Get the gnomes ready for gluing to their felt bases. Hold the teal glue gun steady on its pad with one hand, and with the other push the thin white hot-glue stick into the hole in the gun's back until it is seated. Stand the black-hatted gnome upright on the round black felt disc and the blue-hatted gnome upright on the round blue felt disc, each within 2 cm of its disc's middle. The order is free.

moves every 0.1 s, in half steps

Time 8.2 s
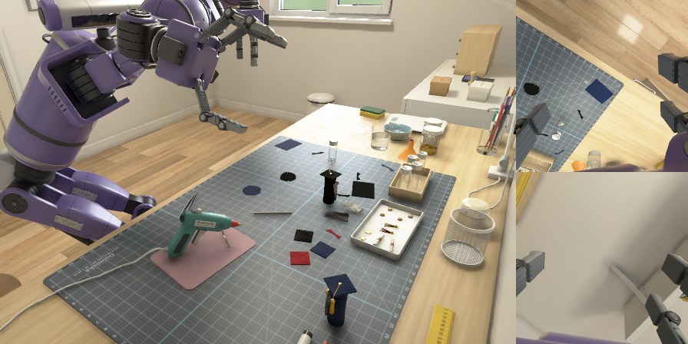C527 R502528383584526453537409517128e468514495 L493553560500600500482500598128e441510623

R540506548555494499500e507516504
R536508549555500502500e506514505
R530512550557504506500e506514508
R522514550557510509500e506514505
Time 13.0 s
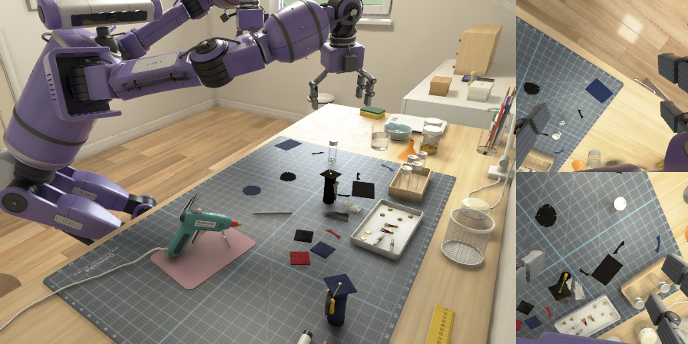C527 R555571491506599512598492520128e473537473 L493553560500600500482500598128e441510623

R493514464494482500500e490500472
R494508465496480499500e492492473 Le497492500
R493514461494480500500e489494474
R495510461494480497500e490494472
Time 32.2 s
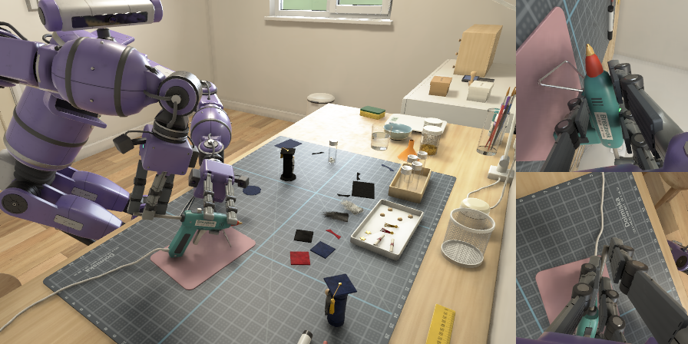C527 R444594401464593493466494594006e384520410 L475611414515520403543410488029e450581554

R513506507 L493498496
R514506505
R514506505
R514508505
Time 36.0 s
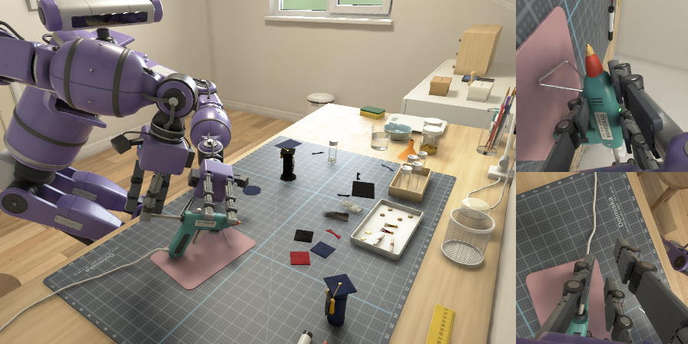C527 R441596404463593493466493594020e382520411 L475611414515521403543410488029e450580554

R517506508 L487498493
R516506506 L484498494
R514506505 L480498492
R512504505 L478498491
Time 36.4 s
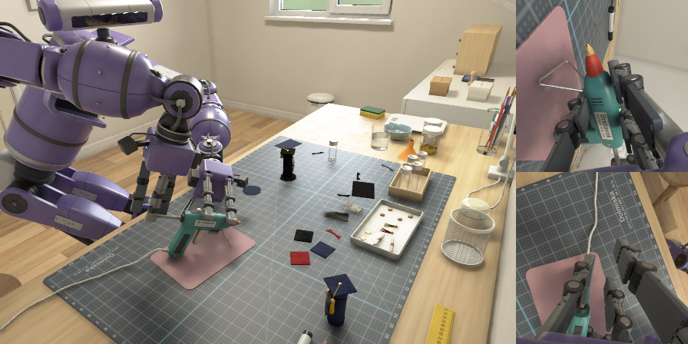C527 R444597405463593493466494594020e384520410 L475611414516521403543410488029e450580554

hold
hold
R507502504 L483496492
R503500503 L487496493
R496496499e487504499 L493496496
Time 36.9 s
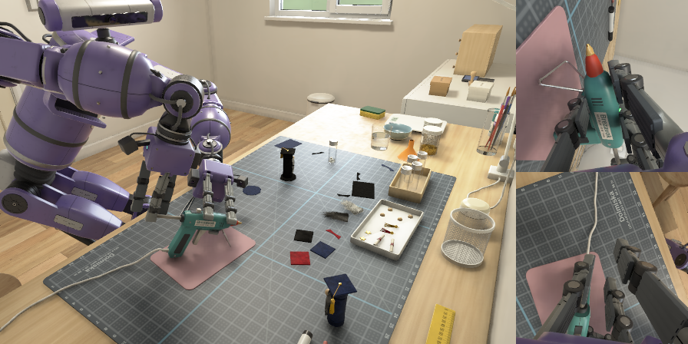C527 R443597405463593493466494594020e384520411 L475611414515521403543411488029e450580554

R488490495 L499498499
R488478492
R491466492 L504502501499500501500
R501454496499500499500 L503502503499500504500
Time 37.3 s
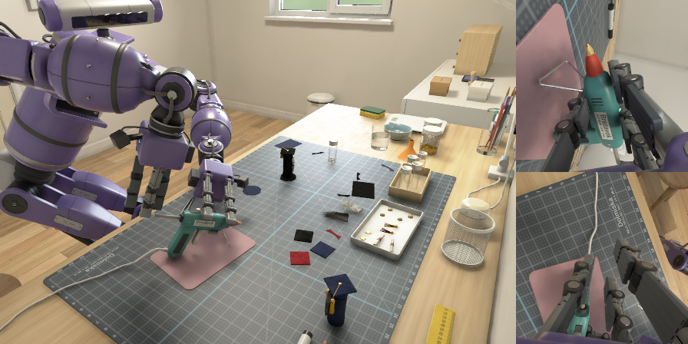C527 R441592403464593493466493594020e380520411 L475611414514520403543411487029e450580554

R513448495497504497540 L501502501499500504527
R525458493494510492540
R536474490494514486540
R546488485491518481540
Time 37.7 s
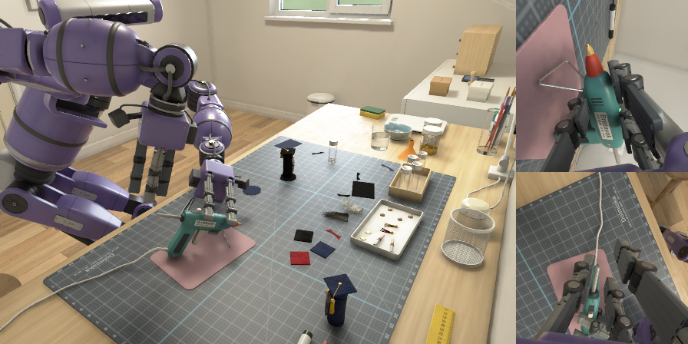C527 R446583402470595492472499596022e381519411 L475612414514520403544411488029e450581554

R552496482488522478540e510508495
R554500482486524477533e511510494
R556500481485526475500
R556500481485524475500 L500502500
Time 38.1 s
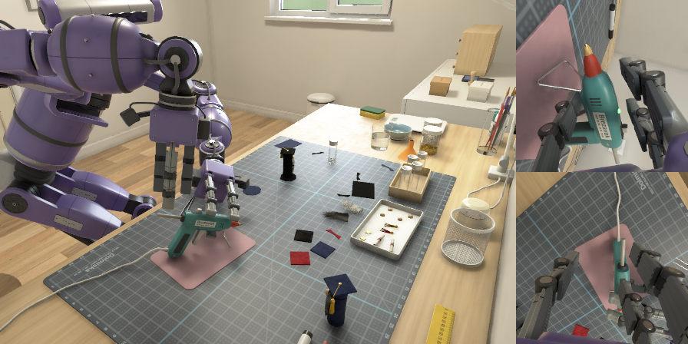C527 R458582398485598486491512599061e383520410 L475611414514520403545411488056e450581554

R556500481488524475500
R554502482488524475500 L500500506
R553502481486522477500 L499498513
R554502482486522477500 L497494527
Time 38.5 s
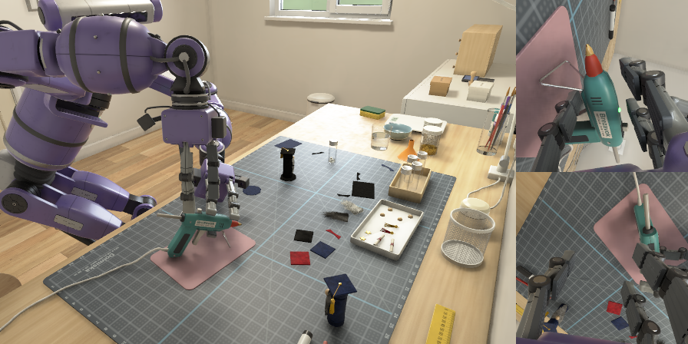C527 R471583394499598478512522597068e387521410 L475611415514520403545411488056e451581556

R554506482486524474500 L492492539
R554508482486524474500 L494488554
R554506482486524477500 L492486565
R554506482486524477500e524512498 L492480574
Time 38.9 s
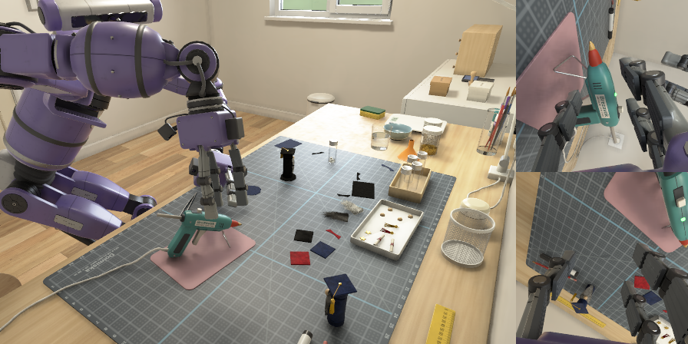C527 R483584389512594467534527590068e391521410 L473609427514520403544411488056e455579568

R552506482486522477500 L492476580
R552506482486522477500 L495468585
R553506481485524475500 L498460591
R554508482485524475500 L500458592
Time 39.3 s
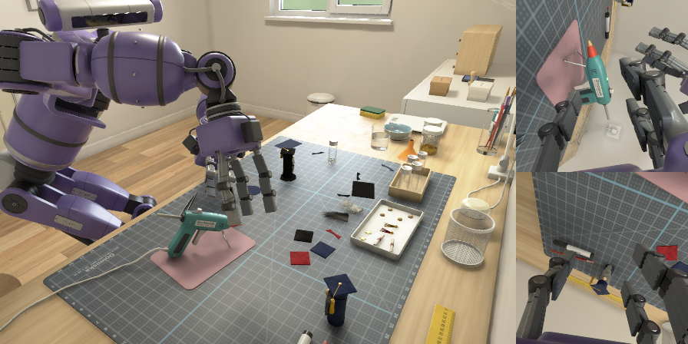C527 R495585385521586455555528579068e398524410 L472602446514520403544411488056e459573588

R553506481486524477500 L500458592
R553506481488524475500 L500458589
R553506481486524474500 L500458589
R553506481485524475500 L500458589
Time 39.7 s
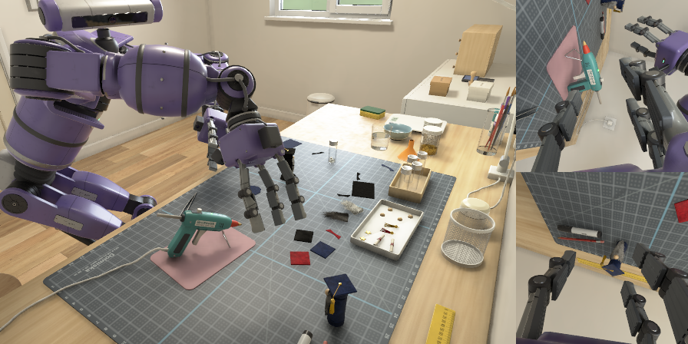C527 R507587381527577442574523564068e407528410 L472593466514520403545411488056e458564608

R552506482486524477500 L501456591
R552506482486524477500 L501458591
R553506481486524477500 L500458589
R553506481485524475500 L498458591
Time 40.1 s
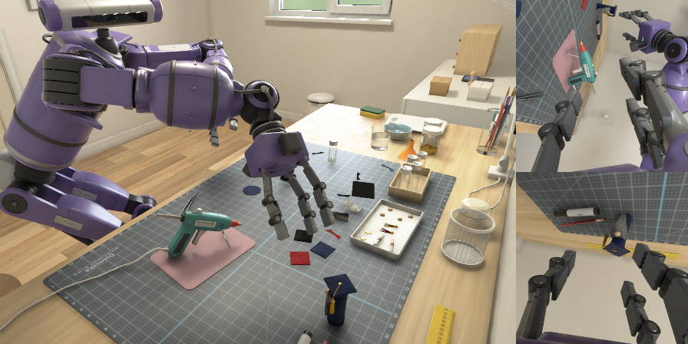C527 R519588377528566430587513547068e419534412 L472584486514520403545411488056e451555628

R552506482483524477500 L501458591
R547506484486522479500 L500460586
R542506484488520481500 L499464578
R531504487489514485500 L501472558
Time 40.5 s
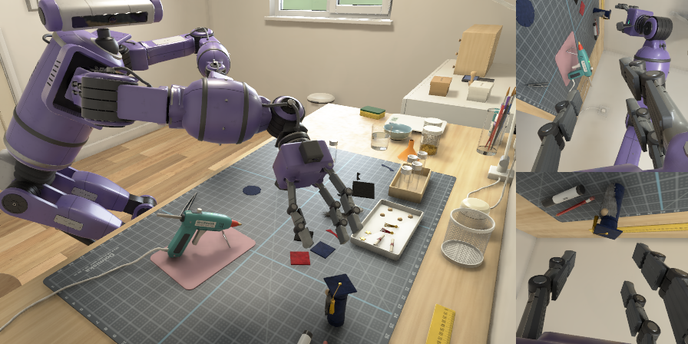C527 R529589373524554419595502530068e431543416 L472576505514520403545411488056e440546644

R520502493494508492500e523512513 L502480537
R508500497498504496500e512498508 L501490517
R501500499499502499500e503498503
L500500500
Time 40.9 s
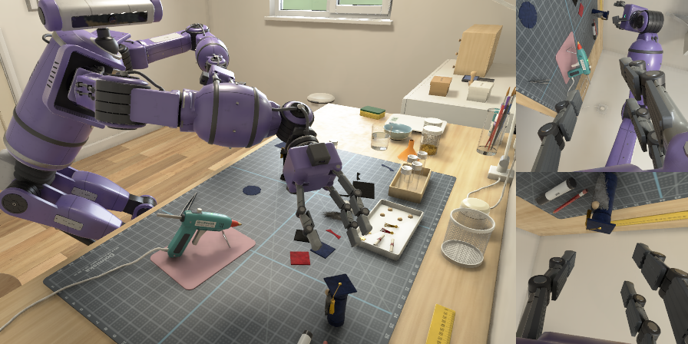C527 R532589372523550417597499526068e435544418 L472573510514520403545411488056e437544648

hold
R500500500500500500504
R499506499 L500500500
R500516494
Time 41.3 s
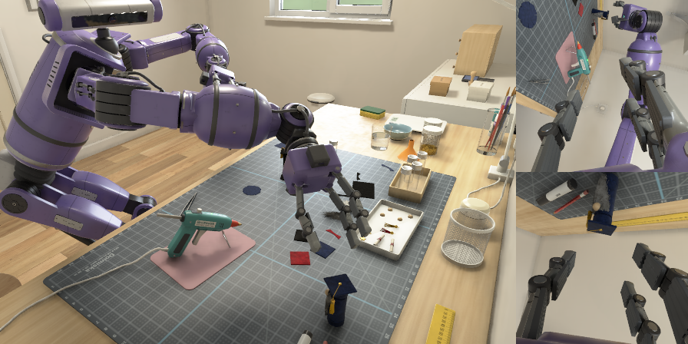C527 R532591372523550417597499526068e435545418 L472573510514520403545411488056e437544648

R500530492
R498542487
R497550486499502501500
R498550485499502501492
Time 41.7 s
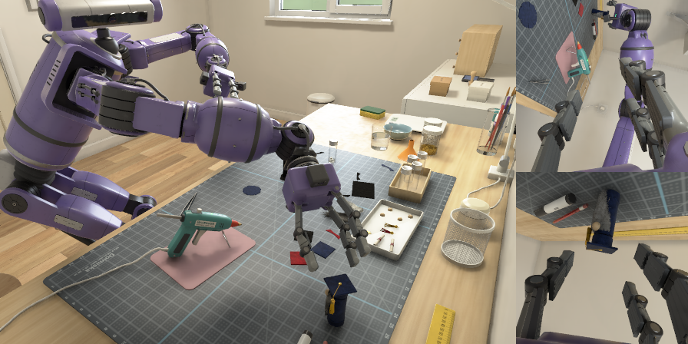C527 R531600369522550416597500525072e436547419 L472573510514520403545411488056e437544648

R501548484
R498542482
R501536482
R505532480
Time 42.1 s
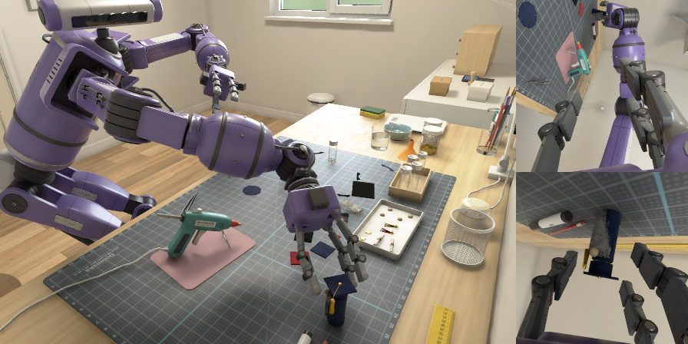C527 R532609365522550416597500525064e438552420 L472573510514520403545411488056e437544648

R506528481
R505524483
R501518487
R501510493500500500500
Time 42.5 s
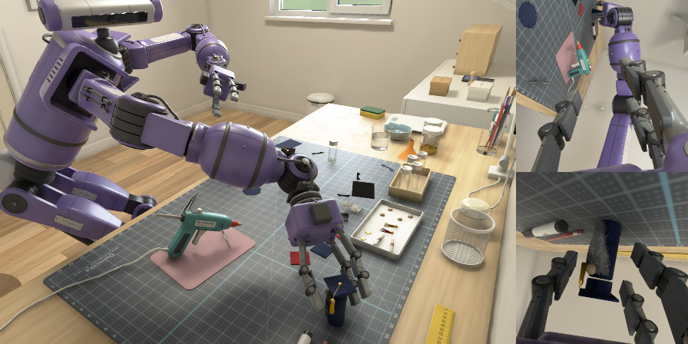C527 R532614361522550416597500525064e440555421 L472573510514520403545411488056e437544648

R501504499
hold
R500500500500500500464
hold
hold
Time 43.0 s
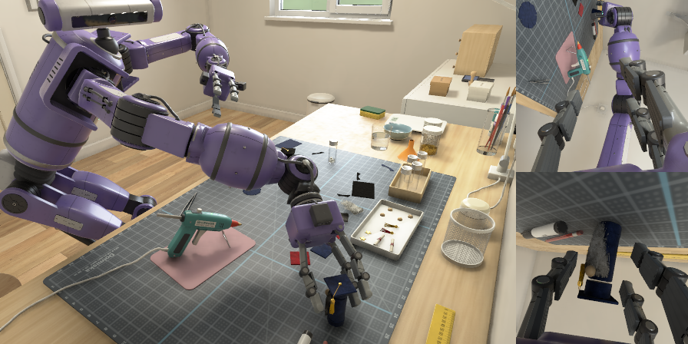C527 R533614361521550416597500525061e440556421 L472573510514520403545411488056e437544648

hold
hold
hold
hold
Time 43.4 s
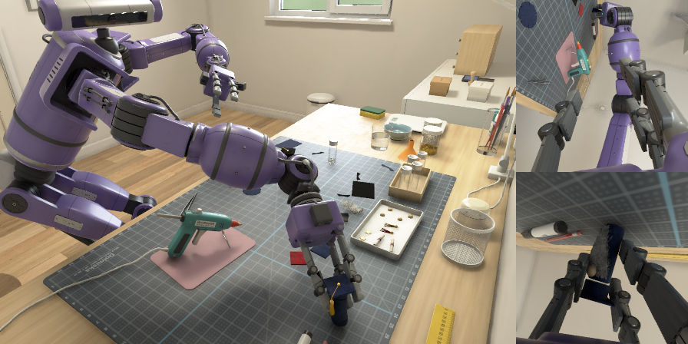C527 R533614361521550416597500525033e440556421 L472573510514520403545411488056e437544648

hold
R500500500500500500493
hold
hold
hold
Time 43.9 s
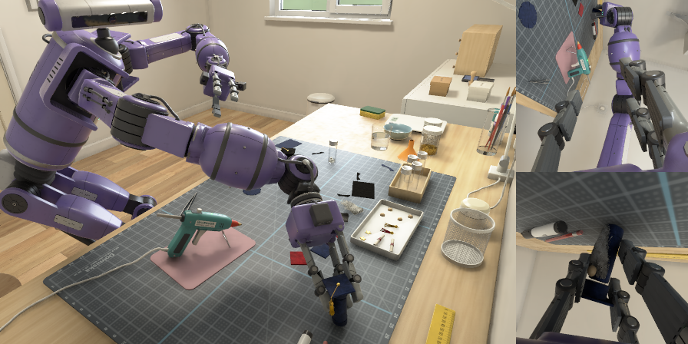C527 R533614361521550416597500525031e440556421 L472573510514520403545411488056e437544648

hold
hold
R500500500500500500505
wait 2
R500492500
